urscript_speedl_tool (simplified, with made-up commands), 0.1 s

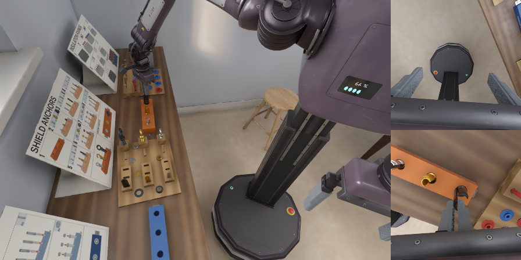R -206 616 787, 0 100 0, -67 0 74, 6. L 275 345 120, 0 100 0, -92 0 39, 110. Base. Camera 730, 4 75 67, 100 -5 0

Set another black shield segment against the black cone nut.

right: speedl(in_tool([-0.007, 0.006, 0.006, 0.00, 0.00, 0.00]), a=5)
right: rq_move(255)
left: speedl(in_tool([0.000, 0.000, 0.000, 0.00, 0.00, 0.00]), a=5)
left: rq_move(0)
set_base([0.000, 0.000, 0.00])
